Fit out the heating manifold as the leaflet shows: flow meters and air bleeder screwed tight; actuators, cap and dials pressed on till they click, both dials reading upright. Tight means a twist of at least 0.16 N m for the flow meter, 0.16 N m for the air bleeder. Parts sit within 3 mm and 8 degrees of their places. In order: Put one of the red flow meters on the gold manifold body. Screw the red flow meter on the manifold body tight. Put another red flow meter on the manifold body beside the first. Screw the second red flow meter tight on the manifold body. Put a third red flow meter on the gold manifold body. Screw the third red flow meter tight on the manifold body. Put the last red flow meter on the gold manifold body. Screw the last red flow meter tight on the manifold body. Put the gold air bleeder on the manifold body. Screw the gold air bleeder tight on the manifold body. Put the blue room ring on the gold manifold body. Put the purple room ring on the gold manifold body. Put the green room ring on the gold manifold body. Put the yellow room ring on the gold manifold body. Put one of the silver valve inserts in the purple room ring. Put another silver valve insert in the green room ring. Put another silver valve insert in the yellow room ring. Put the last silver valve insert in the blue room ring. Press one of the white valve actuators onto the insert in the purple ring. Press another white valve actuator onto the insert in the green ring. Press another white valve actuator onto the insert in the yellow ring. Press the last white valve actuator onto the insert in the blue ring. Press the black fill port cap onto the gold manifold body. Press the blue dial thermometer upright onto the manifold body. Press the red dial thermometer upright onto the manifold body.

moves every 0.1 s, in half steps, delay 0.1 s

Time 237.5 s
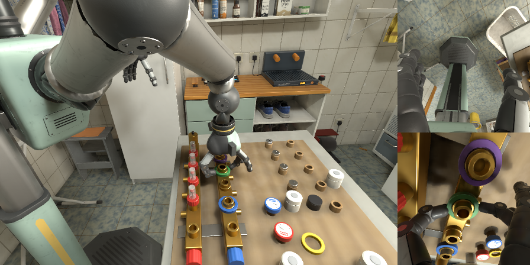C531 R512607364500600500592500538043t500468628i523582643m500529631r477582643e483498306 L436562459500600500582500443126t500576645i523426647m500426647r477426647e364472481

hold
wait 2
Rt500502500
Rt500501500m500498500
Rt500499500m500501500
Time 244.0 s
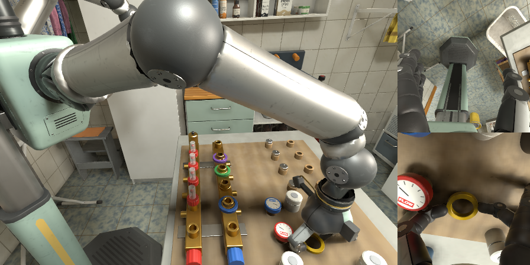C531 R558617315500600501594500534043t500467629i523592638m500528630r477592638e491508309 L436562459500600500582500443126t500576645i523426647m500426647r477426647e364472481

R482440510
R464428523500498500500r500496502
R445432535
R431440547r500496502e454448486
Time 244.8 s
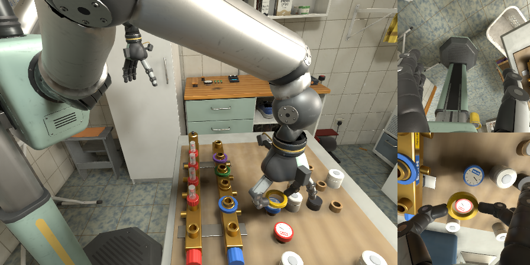C531 R537597330501600500593499536043t500467629i523591638m500528630r477583642e475491304 L436562459500600500582500443126t500576645i523426647m500426647r477426647e364472481

R415488559
R418496556502498502500
R425504550
R438510543500498502500
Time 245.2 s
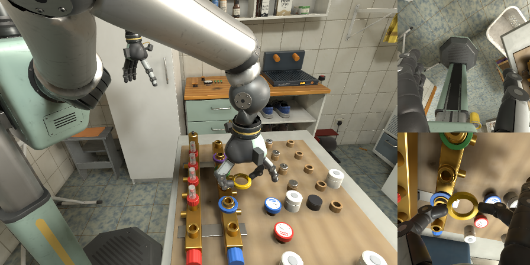C531 R519595342501600500593499537043t500467629i523591638m500528630r477583642e468488300 L436562459500600500582500443126t500576645i523426647m500426647r477426647e364472481

R455518529
R475518516
R489508507
hold
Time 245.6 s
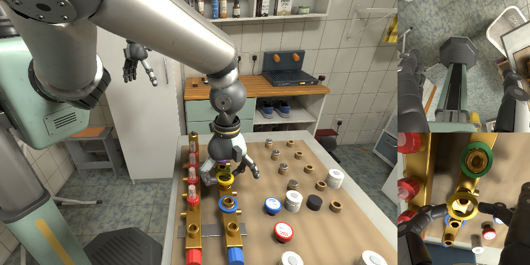C531 R511599348500600500593500538043t500467629i523591638m500528630r477583642e468490299 L436562459500600500582500443126t500576645i523426647m500426647r477426647e364472481

hold
hold
R498500498
R500504500
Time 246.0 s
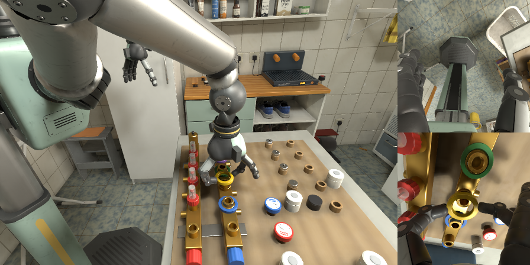C531 R511599348500600500593500538043t500467629i523591638m500528630r477583642e468490299 L436562459500600500582500443126t500576645i523426647m500426647r477426647e364472481

R500508502
R498510500
R498510498
R498508498
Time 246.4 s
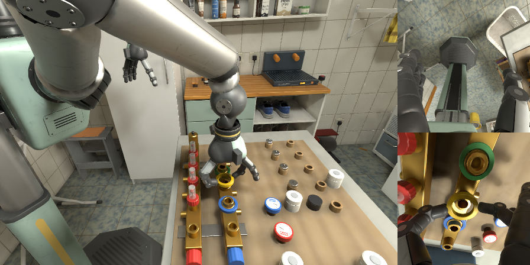C531 R512601348500600500593500538043t500467629i523591638m500528630r477583642e470491300 L436562459500600500582500443126t500576645i523426647m500426647r477426647e364472481

R498508500
R496508501m500496500r500499501
R496508499
R498508498
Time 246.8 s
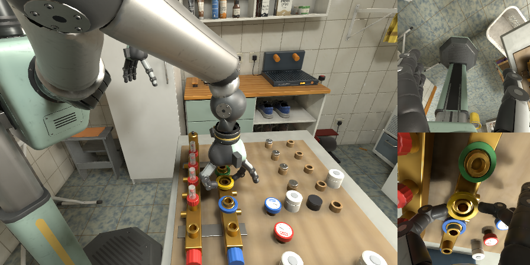C531 R512604348500600500593500538043t500467629i523591638m500528631r477583643e471492300 L436562459500600500582500443126t500576645i523426647m500426647r477426647e364472481

R498508500
R498510500
R498510498
R498508498
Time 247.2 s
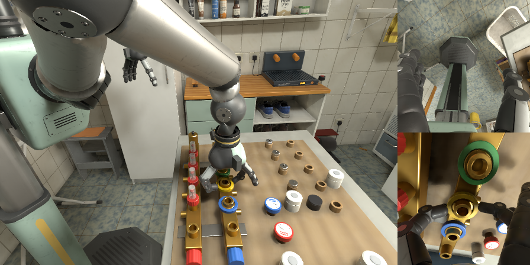C531 R512606348500600500593500538043t500467629i523591638m500528631r477582643e472493300 L436562459500600500582500443126t500576645i523426647m500426647r477426647e364472481

R496508499
hold
R498496500
hold
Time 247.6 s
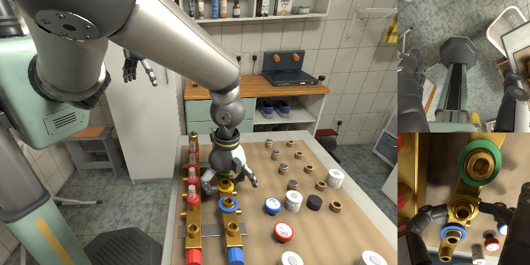C531 R512607348500600500593500538043t500468629i523591638m500528631r477582643e473493300 L436562459500600500582500443126t500576645i523426647m500426647r477426647e364472481

hold
R496498499
hold
hold
Rt500502499m500497499
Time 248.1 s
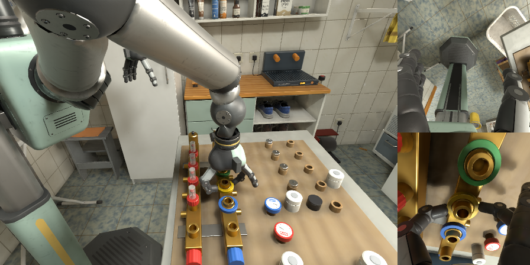C531 R512607348500600500593500538043t500467629i523591638m500529631r477582643e473493300 L436562459500600500582500443126t500576645i523426647m500426647r477426647e364472481

Rt500501500m500499500
Rt500499500m500501500
hold
Rt500498500m500501500
Rm500501500
Rt500495504m500505502
Rt500496504i500505496m500505504r500509495
Rt500498503i500507495m500504503r500513492
Ri500507494r500512492
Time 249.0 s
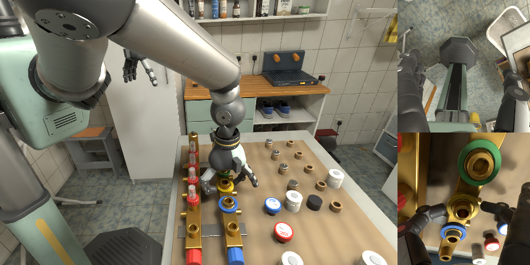C531 R512607348500600500593500538053t500463632i523592638m500534633r477584643e473493300 L436562459500600500582500443126t500576645i523426647m500426647r477426647e364472481

Ri500507494r500509493
Rt500501500r500509493
R498496500i500504497
R498492500
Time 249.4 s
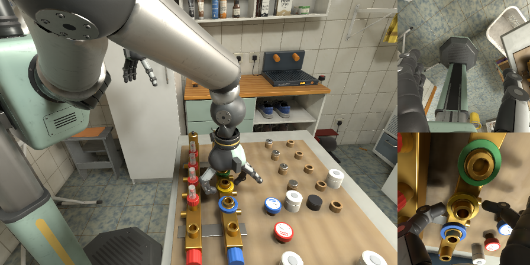C531 R512607348500600500593500538054t500463633i523601631m500535635r477600632e473493300 L436562459500600500582500443126t500576645i523426647m500426647r477426647e364472481

R496486499i500501499r500502498
R496478499
R498468502500488498500
R504450509500462500500
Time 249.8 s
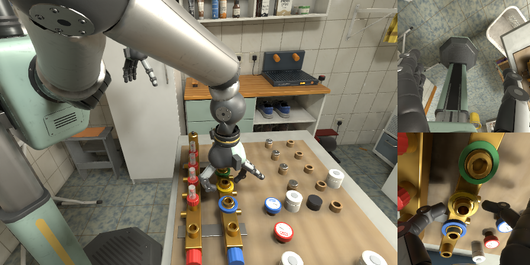C531 R512604348500600500593500538054t500463633i523602630m500535635r477602630e471492300 L436562459500600500582500443126t500576645i523426647m500426647r477426647e364472481

R512436516500438500500
R518430523500424500500
R519430528500418500500
R519436528500420500500
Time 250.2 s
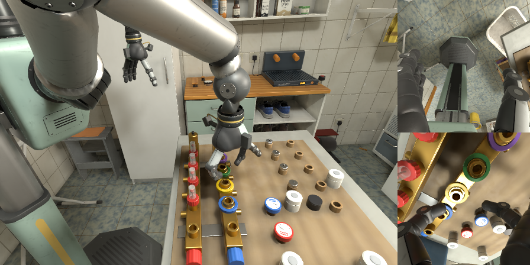C531 R515592352500600500570500572054t500463633i523602629m500535635r477603629e469487302 L436562459500600500582500443126t500576645i523426647m500426647r477426647e364472481

R518448525500426500500
R513466520500438500500
R509482514500454500500
R503492505502476500500
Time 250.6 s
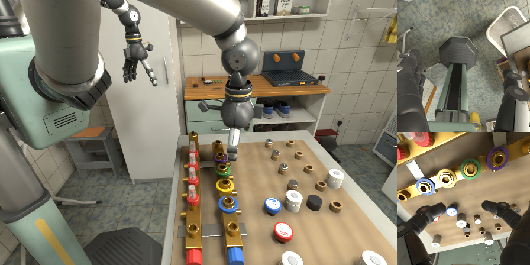C531 R519581357500600500522500598054t500463633i523602629m500535635r477603629e470482307 L436562459500600500582500443126t500576645i523426647m500426647r477426647e364472481

hold
R496498499
hold
Rt500499501m500501501
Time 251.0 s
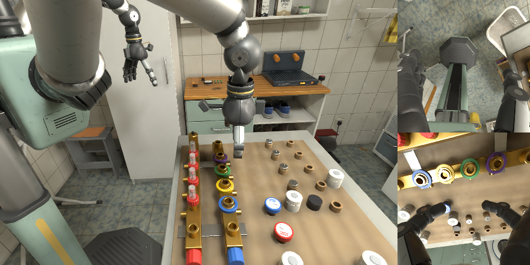C531 R520580358500600501511499599054t500463633i523602629m500535635r477603629e470481307 L436562459500600500582500443126t500576645i523426647m500426647r477426647e364472481

Rt500492507m500508506
Rt500479513m500521512
Rt500469511m500527511
Rt500473506m500524506
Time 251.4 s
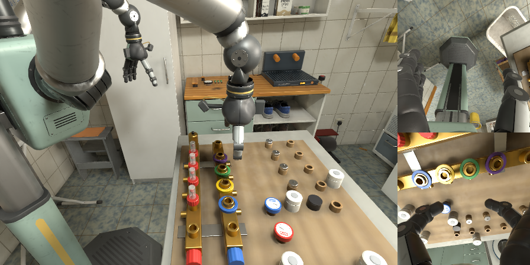C531 R519580358500600501512499599082t500450643i523602629m500550644r477603629e470481307 L436562459500600500582500443126t500576645i523426647m500426647r477426647e364472481

Rm500518501
Rt500489499
hold
hold
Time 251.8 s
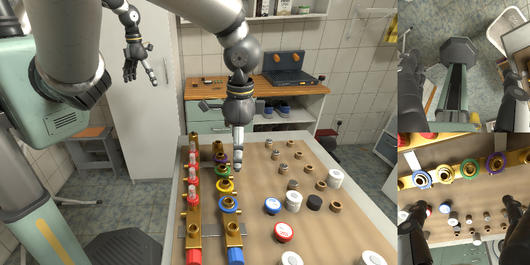C531 R519580358500600501512499599126t500426645i523602629m500573647r477603629e470481307 L436562459500600500582500443126t500576645i523426647m500426647r477426647e364472481

R510500518500488498500t500507500m500497500
R527502537500470498500t500511500m500494500
R542510558498448500500t500511500m500491500
R553516570500428500500t500509499m500490499e569504568
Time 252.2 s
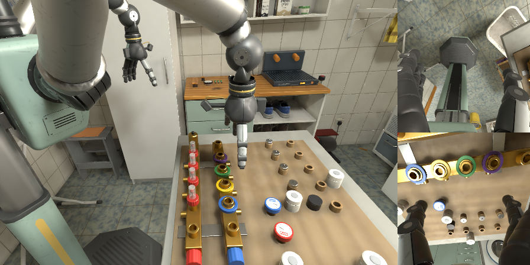C531 R522581362500600501501499600121t500431646i523602629m500570647r477603629e474482310 L436562459500600500582500443126t500576645i523426647m500426647r477426647e364472481

R556520575500418500500t500508499m500490499e565502577
R556520575500416498500t500506499m500490499e560504583
R554522574502416498500t500505500m500490500e555504586
R556524573502416498500t500505500m500489500
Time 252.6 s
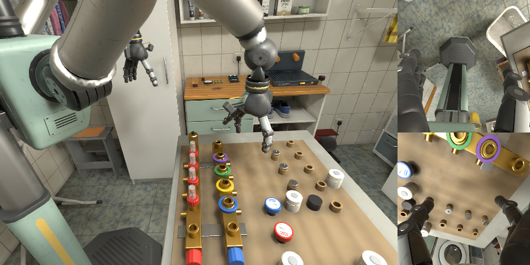C531 R535585378499600500446500584098t500441645i523602629m500557646r477603629e488482326 L436562459500600500582500443126t500576645i523426647m500426647r477426647e364472481

R556526573502414498500t500507500m500489500
R556530573502412498500t500508500m500488500
R558530573502410498500t500508500m500489500
R555532569502410498500t500508500m500488500
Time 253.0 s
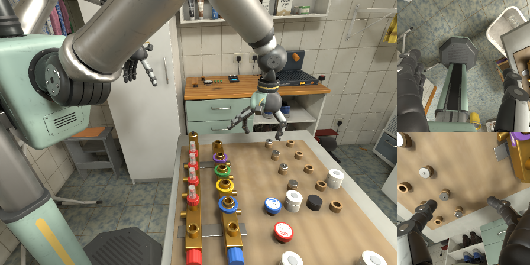C531 R548592394499600500406499535079t500447645i523602629m500544646r477603629e498483347 L436562459500600500582500443126t500576645i523426647m500426647r477426647e364472481

R548532565502412498500t500508500m500488500
R542532556502420498500t500509500m500488500e520536579
R529530538502444498500t500509500m500495500
R518526523502468498500t500509500m500495500
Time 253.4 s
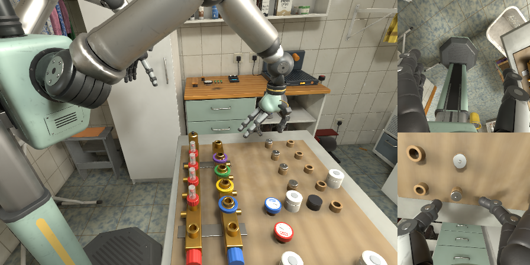C531 R559600408499600499404499471057t500456645i523602629m500530646r477603629e503489368 L436562459500600500582500443126t500576645i523426647m500426647r477426647e364472481

R506512509502486498500t500510500
Rt500511500
Rt500502499m500497499
Rt500504499i500496504m500492498r500495504
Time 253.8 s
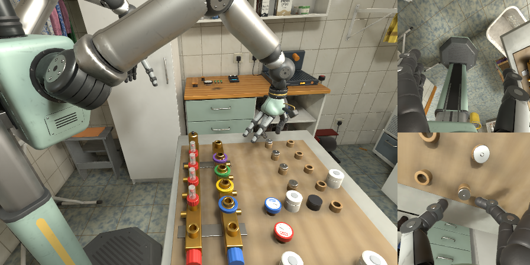C531 R562604411499600500410499456042t500466645i523602629m500526646r477603629e504492372 L436562459500600500582500443126t500576645i523426647m500426647r477426647e364472481

R498500500t500503500i500501500m500500501r500500501
R496512501t500505500m500502501r500501499
R496524499t500501500i500501499m500502501r500502498
R495528497t500503500i500501499m500502500
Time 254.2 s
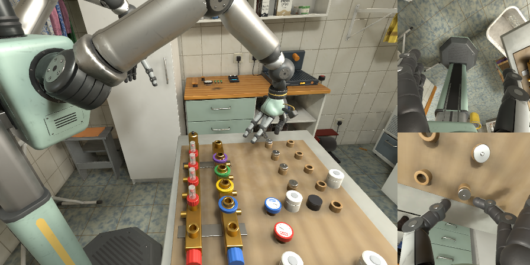C531 R562605412499600500410500457035t500470645i523602630m500523646r477601630e504492372 L436562459500600500582500443126t500576645i523426647m500426647r477426647e364472481

R495526497t500502500
R498518498r500501500
R498510500
R496504501
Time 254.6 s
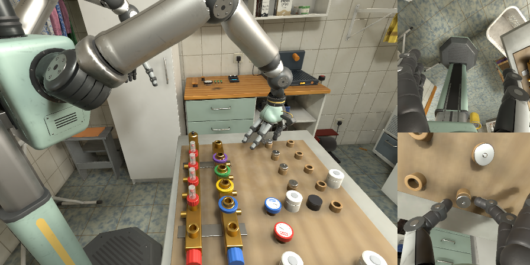C531 R562611411499600500410499457035t500472645i523601630m500525647r477602629e506496373 L436562459500600500582500443126t500576645i523426647m500426647r477426647e364472481

hold
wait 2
Rt500503500m500497500
Rt500505500m500495500
hold
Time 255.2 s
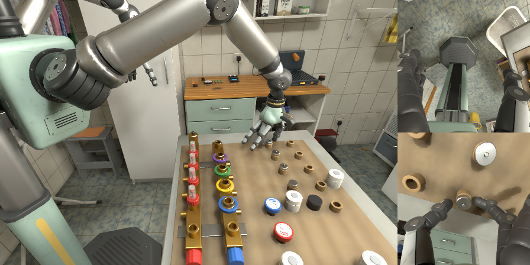C531 R561612412500600500410500457034t500473645i523601630m500525647r477603629e506496373 L436562459500600500582500443126t500576645i523426647m500426647r477426647e364472481

Rt500505500m500495500
Rt500505500m500495500
Rt500505500
Rt500502500i500501499m500496499
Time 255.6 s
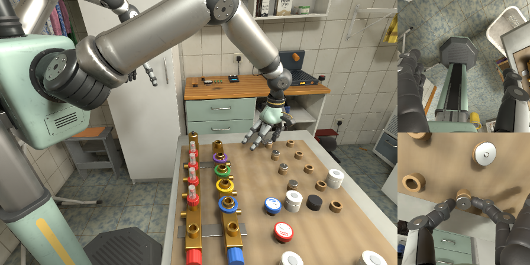C531 R561612412500600500410500457022t500479645i523601630m500519647r477603629e506496373 L436562459500600500582500443126t500576645i523426647m500426647r477426647e364472481

Rt500505498i500499501m500490496r500497503
Rt500509496i500495504m500484493r500494505
R498498498i500493506r500494505
R498494498t500511496i500493506m500484494r500494505
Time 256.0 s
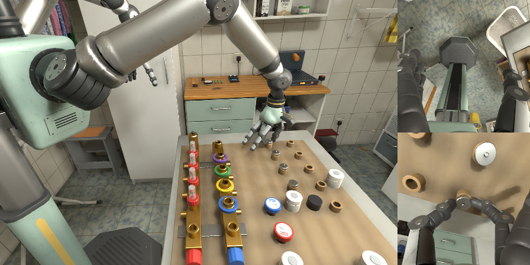C531 R562612412500600500410500457020t500480645i523598633m500517646r477599632e506496373 L436562459500600500582500443126t500576645i523426647m500426647r477426647e364472481

R498486498i500494505m500485495r500494505
R496474499i500495504r500494505
R496464499i500496502r500494504
R486458491500480500500e491480488
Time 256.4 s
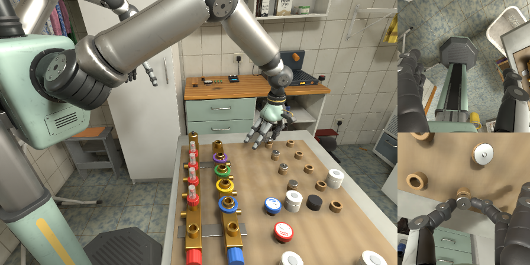C531 R562609412499600500410500457020t500480644i523591639m500518646r477592638e505495373 L436562459500600500582500443126t500576645i523426647m500426647r477426647e364472481

R466456479498446500500t500510497m500484494r500497502e488472466
R445458467500422500500r500496503e482462449
R429460457500408500500e477460436
R421464450498404498500i500504497r500499501e472460431
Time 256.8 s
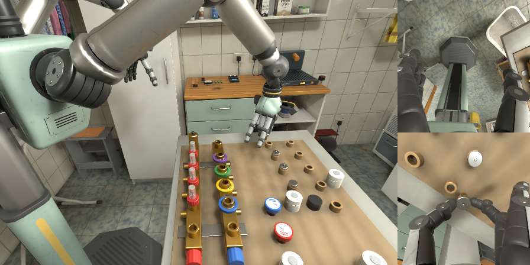C531 R554600406500600500436500423019t500480645i523584643m500518646r477588641e502488365 L436562459500600500582500443126t500576645i523426647m500426647r477426647e364471481

R417468449498404498500r500502499e468464431
R416470447498406500500e467472428
R418474447498408502500e463476430
R416476447498408502500e463482428
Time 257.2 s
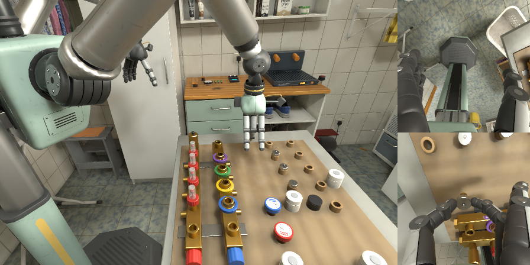C531 R536593395501600500502500400019t500480645i523584643m500518646r477588641e495479347 L436562459500600500582500443126t500576645i523426647m500426647r477426647e364472481

R414478448498406500500e458482434
R419484451500408500500e460490435
R426490453500412500500e464494443
R438498461498426500500e471494462
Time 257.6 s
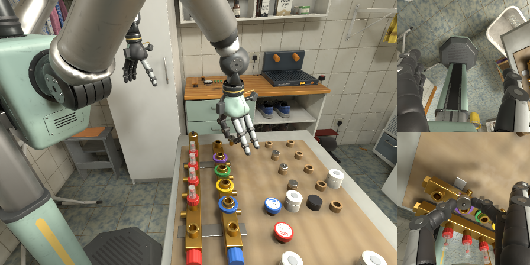C531 R519590384501600500566500425019t500480645i523584643m500518646r477589640e485476331 L436562459500600500582500443126t500576645i523426647m500426647r477426647e364472481

R457508473498450500500
R474510485498472500500
R488504494
R496500499500498502500
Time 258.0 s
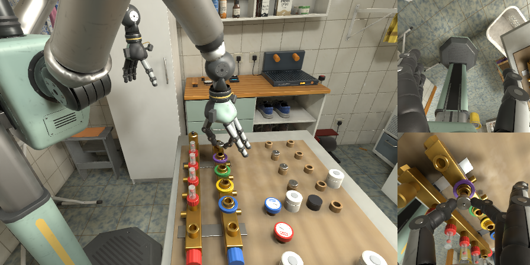C531 R511591379501600500587499451019t500480645i523584643m500518646r477589640e480475325 L436562459500600500582500443126t500576645i523426647m500426647r477426647e364472481

hold
R498496498500500500500
R498500498
R498504498
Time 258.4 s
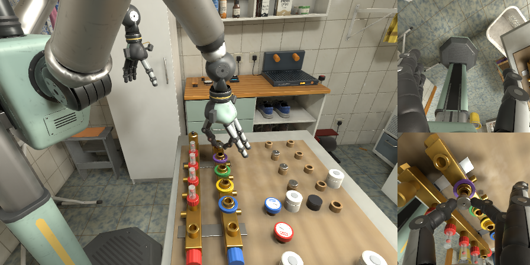C531 R511592379500600500587500451019t500480645i523584643m500518646r477589640e480475325 L436562459500600500582500443126t500576645i523426647m500426647r477426647e364472481

R497508497
R497510497
R498508498
R498508500
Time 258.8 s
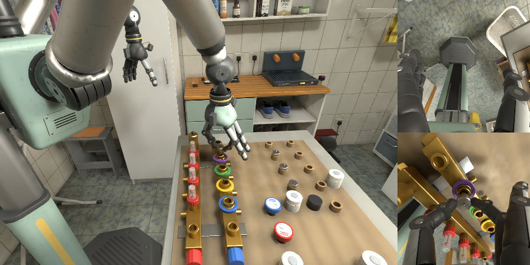C531 R511594379500600500587500451019t500480645i523584643m500518646r477589640e481476325 L436562459500600500582500443126t500576645i523426647m500426647r477426647e364472481

R498508500
R498508498
R498506498
R496506499
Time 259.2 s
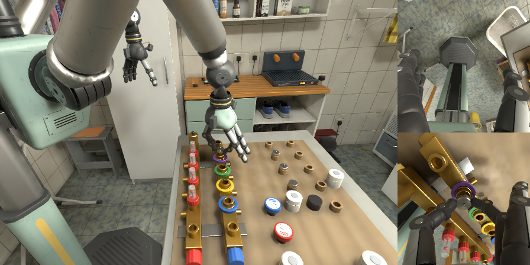C531 R511596379500600500587500451019t500480645i523584643m500518646r477589640e483477325 L436562459500600500582500443126t500576645i523426647m500426647r477426647e364472481

R496508499
R498508498
R498508500
R498508500
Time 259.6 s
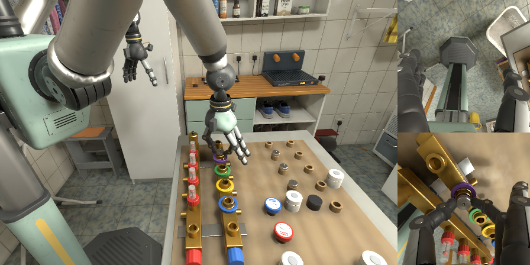C531 R511598379500600500587500451019t500480645i523584643m500518646r477589640e484478326 L436562459500600500582500443126t500576645i523426647m500426647r477426647e364472481

R498506498
R498498498
hold
hold
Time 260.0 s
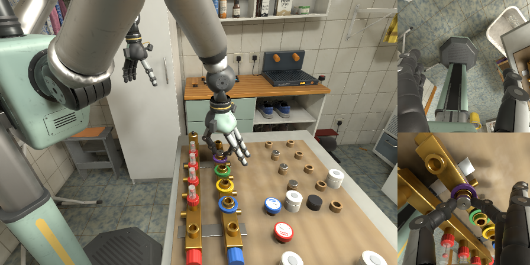C531 R511599379500600500587500451019t500480645i523584643m500518646r477589640e485479326 L436562459500600500582500443126t500576645i523426647m500426647r477426647e364472481

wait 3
Ri500505497m500485495
Rt500505499i500502499m500493498
Rt500499500i500499500m500499500
Ri500498501m500501500
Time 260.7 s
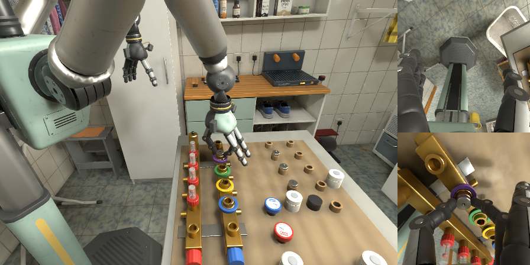C531 R511599379500600500587500451020t500480645i523585642m500518646r477589640e485479326 L436562459500600500582500443126t500576645i523426647m500426647r477426647e364472481

Rt500499500
R496498499t500499500i500501500m500501500
Rt500499500i500503499m500502500r500502499
Rt500495500i500505497m500506500r500504497
Rt500495500i500511492r500506495
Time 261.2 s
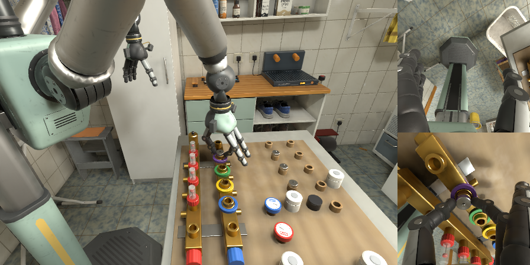C531 R511599379500600500587500451024t500478645i523585643m500520647r477589640e485479326 L436562459500600500582500443126t500576645i523426647m500426647r477426647e364472481

Ri500512491r500508494
Ri500508494
hold
Ri500511491r500504496
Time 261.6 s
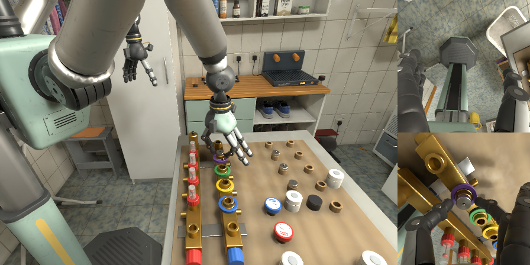C531 R511599379500600500587500451034t500473645i523593637m500525647r477596635e485479326 L436562459500600500582500443126t500576645i523426647m500426647r477426647e364472481

Ri500508493r500504496
hold
R498494498r500503498
R498490498
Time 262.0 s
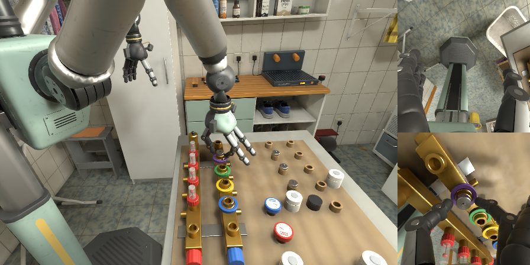C531 R511599379500600500587500451034t500473645i523601630m500526647r477596634e484479326 L436562459500600500582500443126t500576645i523426647m500426647r477426647e364472481

R498484498i500501499r500504497
R496478501r500505496
R507476503500524500500
R524476507500562500500
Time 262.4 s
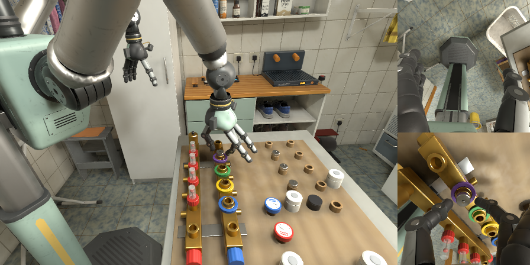C531 R511596379500600500587500451034t500473645i523602629m500526647r477600631e483477325 L436562459500600500582500443126t500576645i523426647m500426647r477426647e364472481

R540484513500588500500
R553492515500598500500
R559500515500600500500
R561502517500600500500
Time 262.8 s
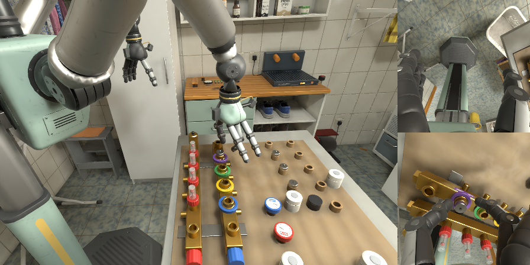C531 R519593381500600499546500411034t500473645i523602629m500526647r477603629e486480326 L436562459500600500582500443126t500576645i523426647m500426647r477426647e364472481

R564504518500602500500
R564506518500602500500
R566510518500600498500
R568512519500602498500
